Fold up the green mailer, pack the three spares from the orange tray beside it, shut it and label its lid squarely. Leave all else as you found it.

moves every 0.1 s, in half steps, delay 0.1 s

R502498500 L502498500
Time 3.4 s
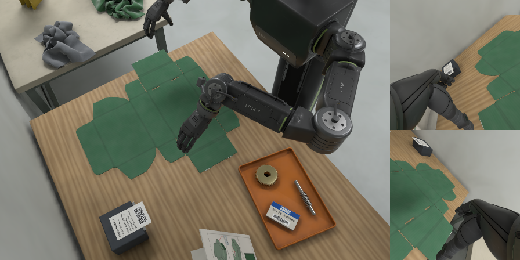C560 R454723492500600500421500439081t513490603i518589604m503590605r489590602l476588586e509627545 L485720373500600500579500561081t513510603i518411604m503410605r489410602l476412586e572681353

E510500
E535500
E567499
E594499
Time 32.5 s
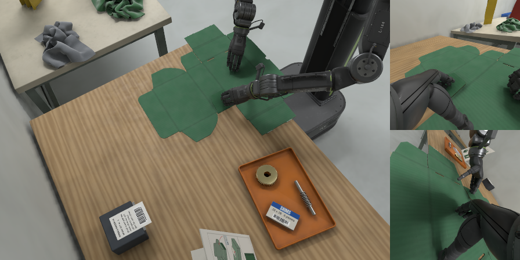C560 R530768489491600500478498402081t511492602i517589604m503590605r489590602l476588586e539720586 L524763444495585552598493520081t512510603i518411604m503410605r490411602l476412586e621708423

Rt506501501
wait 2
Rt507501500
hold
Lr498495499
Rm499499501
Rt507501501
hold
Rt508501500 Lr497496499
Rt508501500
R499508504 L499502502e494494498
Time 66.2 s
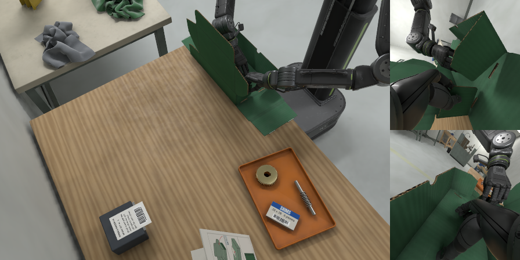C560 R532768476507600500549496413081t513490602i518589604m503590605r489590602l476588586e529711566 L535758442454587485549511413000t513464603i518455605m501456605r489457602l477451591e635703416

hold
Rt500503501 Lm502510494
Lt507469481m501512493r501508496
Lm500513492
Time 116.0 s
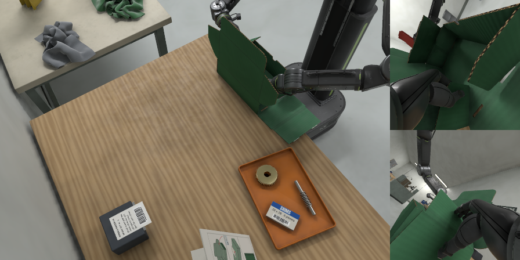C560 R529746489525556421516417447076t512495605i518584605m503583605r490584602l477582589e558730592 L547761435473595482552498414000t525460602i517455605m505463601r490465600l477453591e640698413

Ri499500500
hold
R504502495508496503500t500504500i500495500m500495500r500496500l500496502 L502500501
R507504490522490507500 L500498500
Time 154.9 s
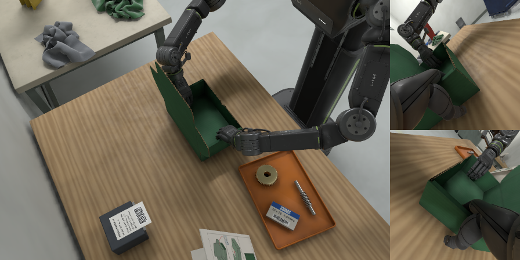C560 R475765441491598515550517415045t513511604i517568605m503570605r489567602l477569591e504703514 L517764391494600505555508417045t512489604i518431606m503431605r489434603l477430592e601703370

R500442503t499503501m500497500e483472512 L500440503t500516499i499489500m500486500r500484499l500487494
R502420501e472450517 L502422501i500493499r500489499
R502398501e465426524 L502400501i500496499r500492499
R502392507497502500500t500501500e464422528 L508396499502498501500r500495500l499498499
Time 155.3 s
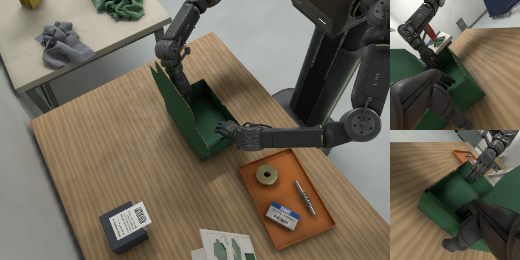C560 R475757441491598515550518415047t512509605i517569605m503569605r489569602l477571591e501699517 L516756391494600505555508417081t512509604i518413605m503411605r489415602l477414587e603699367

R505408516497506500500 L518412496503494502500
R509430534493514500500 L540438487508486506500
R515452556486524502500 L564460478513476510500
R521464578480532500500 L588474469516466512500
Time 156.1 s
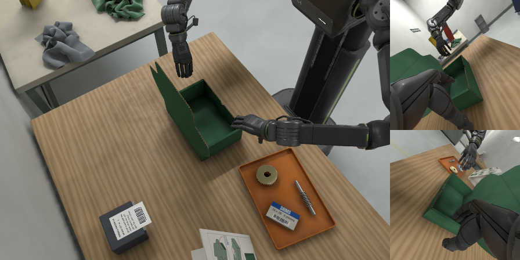C560 R478736457491600504529506405046t512510605i517569605m503568605r489569602l477571591e500687546 L533737385482598512571521433081t512510603i518411604m503411605r489410602l476412586e629689360

R526466635477542488500 L592492467518464513500
R525470626478540486500 L569494474513474510500
R520476613481536488500 L542498484506484505500
R515482584484526491500 L519500492
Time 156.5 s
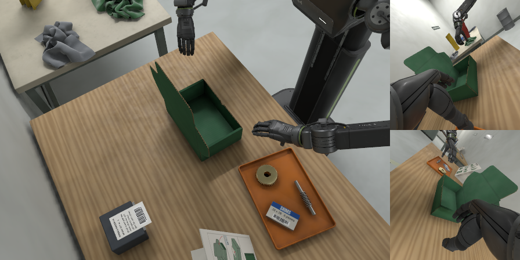C560 R483730477496600492506492400046t512510605i517569605m503568605r489569602l477571591e511678571 L548735380471594517581533452081t512510603i518411604m503411605r489410602l476412586e649679361

R508490549492516494500
hold
hold
hold
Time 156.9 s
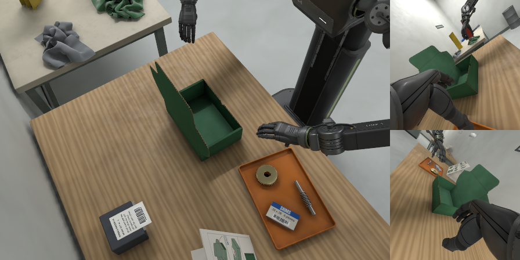C560 R484728487499599486494486401046t512510605i517569605m503568605r489569602l477571591e519670580 L550735379470594517582534455081t512510603i518411604m503411605r489410602l476412586e651677361

hold
hold
hold
L503498502
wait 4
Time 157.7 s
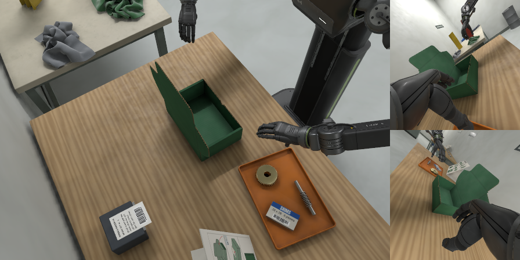C560 R485728488499599486493486401046t512510605i517569605m503568605r489569602l477571591e519670580 L551735379470594517582534455081t512510603i518411604m503411605r489410602l476412586e651677361

L500498500500500503500
L496494499501498506500
L482486497503494512500
L469476492504490521500
L455466484506482529500e491508498
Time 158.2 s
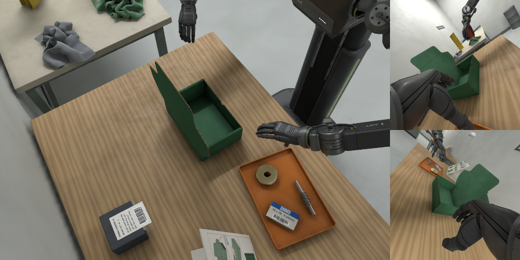C560 R485728488499599486493486401046t512510605i517569605m503568605r489569602l477571591e519670580 L549735379467593517582537456081t512510603i518411604m503411605r489410602l476412586e651677361

L444458471504474535500e490506497
L438458453502464537500e487510498
L438466436499454532500e484516498
L446480419496444522500e481520498
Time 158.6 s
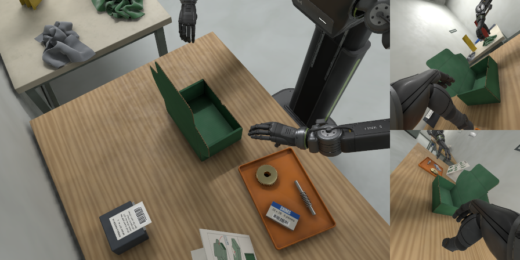C560 R484728488499599486493486401046t512510605i517569605m503568605r489569602l477571591e519670580 L540728375450585514579552467081t512510603i518411604m503411605r489410602l476412586e650678361

L458500409494440508500e483522500
L475524406493440490500e483522500
L496550415493444472500e480522500
L516570435498454456500e480522500
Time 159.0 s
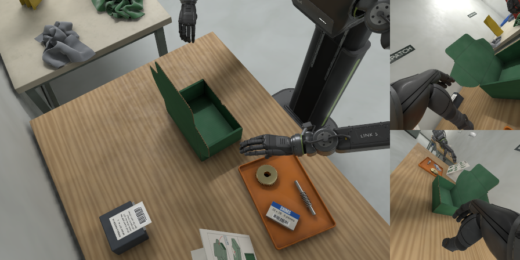C560 R484728488499599486493486401046t512510605i517569605m503568605r489569602l477571591e519670580 L532727360442581495581558491081t512510603i518411604m503411605r489410602l476412586e647681361

L532582461504468445500e478518499
L543584490508484439500e481514498
L548578516513498440500e481514498
L549568532516508445500e483514500
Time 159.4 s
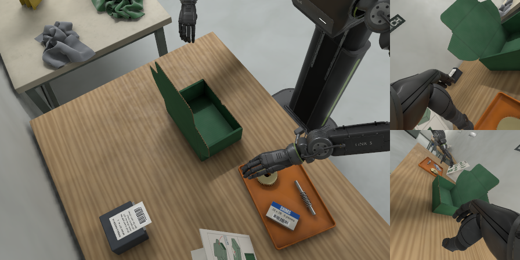C560 R485728488499599486493486401046t512510605i517569605m503568605r489569602l477571591e519670580 L535738351463592485592539509081t512510603i518411604m503411605r489410602l476412586e644684361

L544554541518514453500e483512500
L537536540518516463500e487510500
L526522535514514475500
R502500501 L516512522509510484500
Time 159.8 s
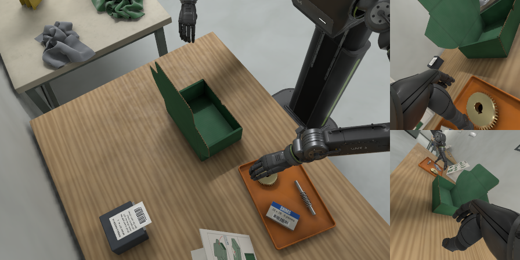C560 R484728488499599486493486401046t512510605i517569605m503568605r489569602l477571591e519670580 L544750357494600496600507506081t512510603i518411604m503411605r489410602l476412586e642686361

hold
hold
hold
L502498501
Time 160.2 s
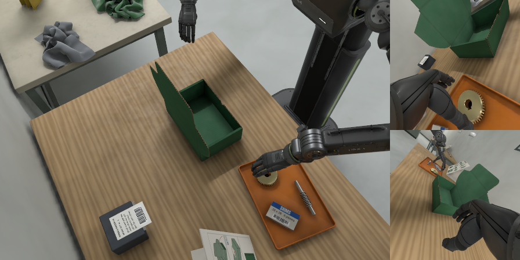C560 R484728488499599486493486401046t512510605i517569605m503568605r489569602l477571591e519670580 L546751359500600500600500502081t512510603i518411604m503411605r489410602l476412586e641687361

hold
L502500501
L502522501
L503546500
L503560500
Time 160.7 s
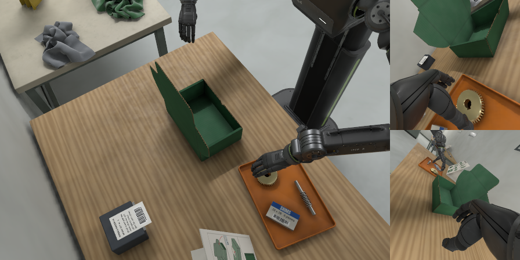C560 R484728488499599486493486401046t512510605i517569605m503568605r489569602l477571591e519670580 L546753360500600500600500502081t512510603i518411604m503411605r489410602l476412586e641687361

L503560500
L503556502
L502548501
L503536502
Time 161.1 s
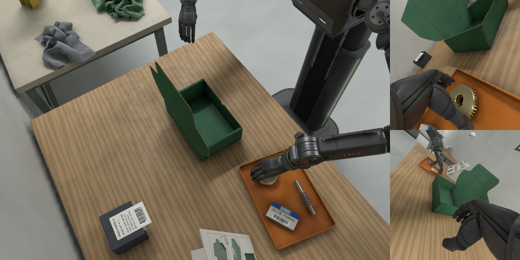C560 R484728488499599486493486401046t512510605i517569605m503568605r489569602l477571591e519670580 L546762359500600500600500502081t512510603i518411604m503411605r489410602l476412586e639691362

hold
hold
hold
hold
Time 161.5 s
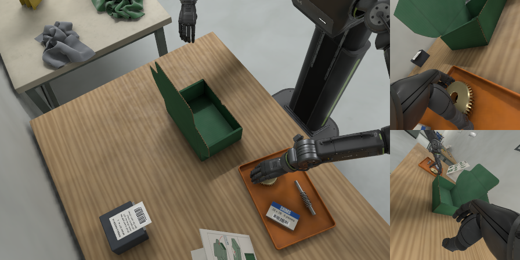C560 R484728488499599486493486401046t512510605i517569605m503568605r489569602l477571591e519670580 L547766359500600500600500502081t512510603i518411604m503411605r489410602l476412586e638693363

Lt500494501i500502500m500503500r500503500l500502501
Lt500491501i500505501m500506500r500505500l500504502
Lt500492501i500506501l500503501
Lt500494500i500507500m500506500r500504500l500501500
Lt500495500i500506500m500506500r500504500l500500501
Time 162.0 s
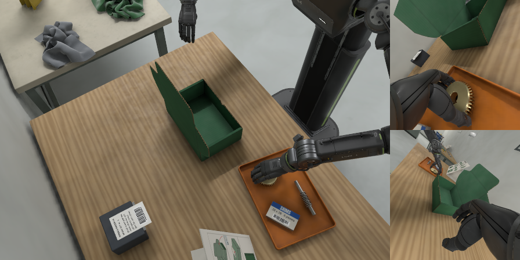C560 R484728488499599486493486401046t512510605i517569605m503568605r489569602l477571591e519670580 L546766359500600500600500502074t513502604i518416605m503416605r489415602l476416588e638694363

Lt500493501i500503501m500502500r500507500l501504503
Lt501475500i499511502m500506500
Lt502459495i499521502m500511501
L502496501t503454491i499525501m500514500r500506500
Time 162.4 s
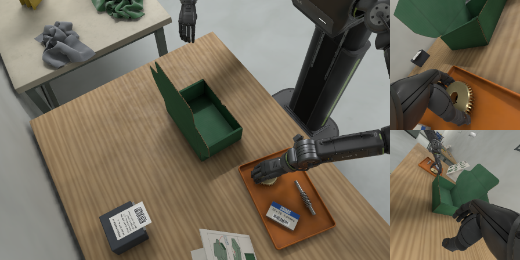C560 R484728488499599486493486401046t512510605i517569605m503568605r489569602l477571591e519670580 L547766359500600500600500502070t513499605i518418605m503417605r489420602l477421590e638693363

L500486500i499526500m501515499l499500500
L500470500l499500500
L500450500r501507500
L502432501
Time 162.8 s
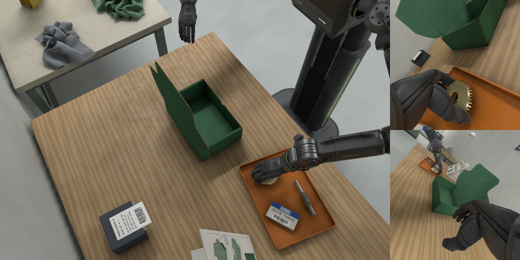C560 R484728487499599486493486401046t512510605i517569605m503568605r489569602l477571591e519670580 L546764359501600500600499502068t513498605i518418605m503417605r489421602l477423591e638693363

L502414501
L500408503
L500426503
L500456503
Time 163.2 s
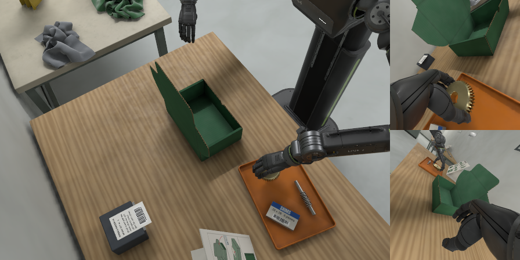C560 R484728488499599486493486401046t512510605i517569605m503568605r489569602l477571591e519670580 L546752359500600500600500502068t514498605i518418605m503417605r489421602l477424591e641688361

hold
L502490501
hold
Lt501455490m501515500
L493490512
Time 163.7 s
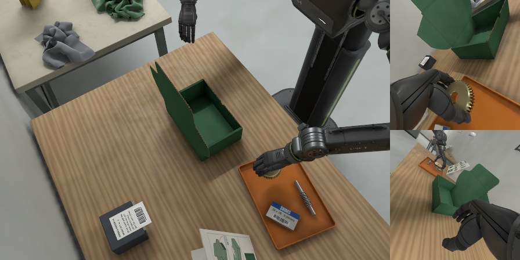C560 R484728488499599486493486401046t512510605i517569605m503568605r489569602l477571591e519670580 L546749359500600500600500502068t514498605i518418605m503417605r489421602l477423591e642686361

L474482531502504497500
L451474556505506494500
L431468578506510492500
L419466592504512491500
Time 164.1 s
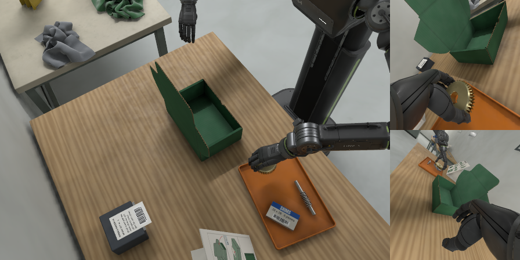C560 R485728488499599486493486401046t512510605i517569605m503568605r489569602l477571591e519670580 L542747365503600502600497500068t513498605i518418605m503417605r489421602l477423591e638688360

L414468601504514495500
L414470605502516497500t500456490e398536513
L417474608502516501500e398532519
R503498502 L418478609500518503500e396528525
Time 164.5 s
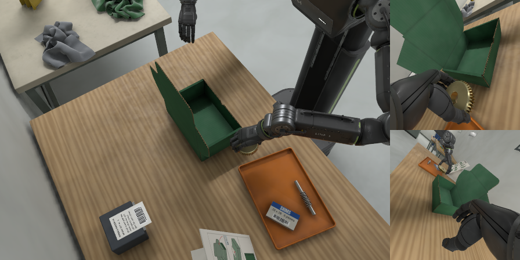C560 R484728488499599486493486401046t512510605i517569605m503568605r489569602l477571591e519670580 L528743380507600503599494492068t513498605i518418605m503417605r489421602l477423591e624695362

L418482609499518504500e399528532
L418484609498518506500e398526536
L420486610498518509500e400524543
L420488610498518509500e401520548
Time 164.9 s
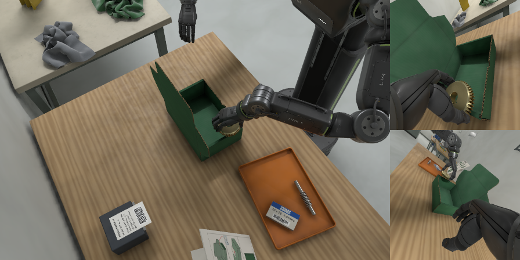C560 R484728488499599486493486401046t512510605i517569605m503568605r489569602l477571591e519670580 L514741398505600503598495482068t512498605i518418605m503417605r489421602l477423591e607699366

L420488610498518509500e402516554
L422490611497518508500e402512561
L422490611498516506500e402508567
L425492606498512506500e408504569
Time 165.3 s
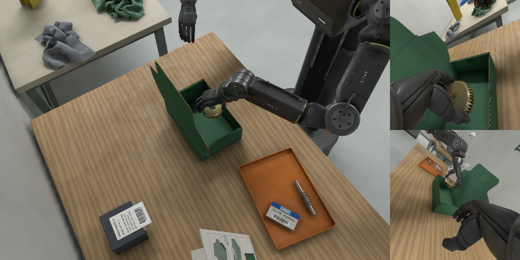C560 R484728488499599486493486401046t512510605i517569605m503568605r489569602l477571591e519670580 L500740415502600501596498472068t512498605i518418605m503417605r489421602l477423591e591702374

L435494594499508504500e421500566
L452496571e439498554
L473496542
hold
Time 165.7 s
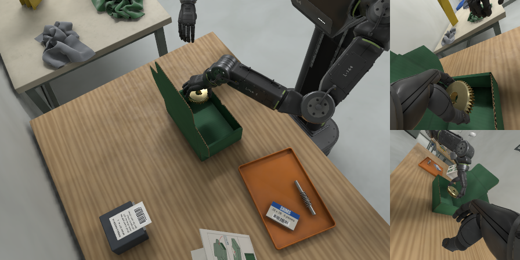C560 R484728488499599486493486401046t512510605i517569605m503568605r489569602l477571591e519670580 L489740430501600500595499468068t512498605i518418605m503417605r489421602l477423591e577703385

Lt503456490r501508501
L503494500
hold
Lr501506500
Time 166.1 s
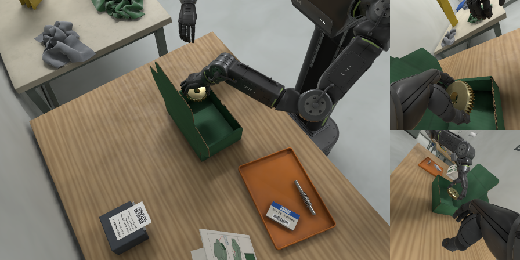C560 R484728488499599486493486401046t512510605i517569605m503568605r489569602l477571591e519670580 L488740431500600500595500468068t512498605i518418605m503417605r489421603l477423591e576703387

hold
hold
L504494498
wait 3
L493524492
L484554488
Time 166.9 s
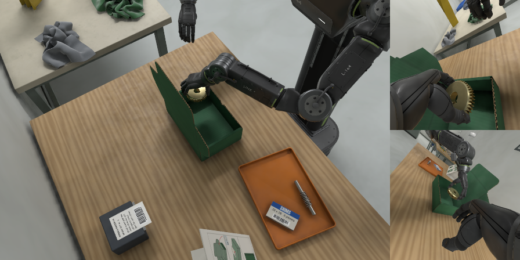C560 R484728488499599486493486401046t512510605i517569605m503568605r489569602l477571591e519670580 L488740431500600500595500468068t512498605i518418605m503417605r489421602l477423591e576703387

L484586488
L489598492
L496592495
L501572498499500502500
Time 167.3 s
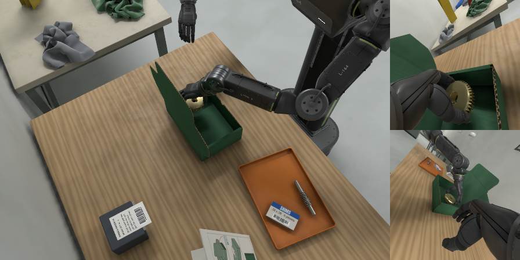C560 R484728488499599486493486401046t512510605i517569605m503568605r489569602l477571591e519670580 L485754429501600501595500468068t512498605i518418605m503417605r489421602l477423591e575706390

L503552500
L503536500
L503530500
L503524500
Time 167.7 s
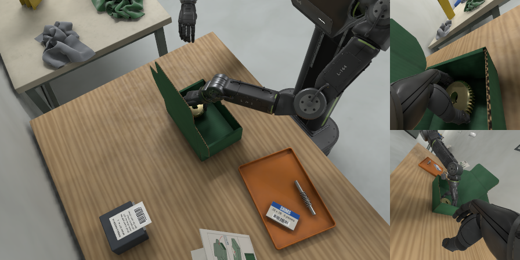C560 R484728488499599486493486401046t512510605i517569605m503568605r489569602l477571591e519670580 L485764429500600500595500468068t512498605i518418605m503417605r489421602l477423591e576710393

L504514501
hold
hold
Lt504456491i498526500r501507500
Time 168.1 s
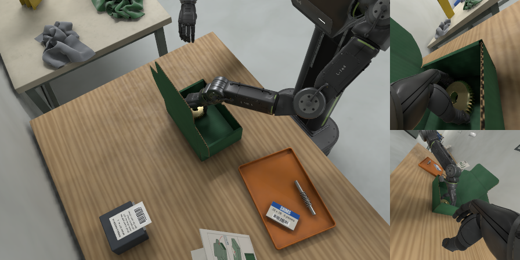C560 R484728488499599486493486401046t512510605i517569605m503568605r489569602l477571591e519670580 L485767429500600500595500468068t512498605i518418605m503417605r489421602l477423591e576711395

L503496500
hold
L503500500t501476499i499513501m500507500r501503500l500499500
Lt499500500i501500500m500499500r500499500l500499500
Lt499501500i500499500
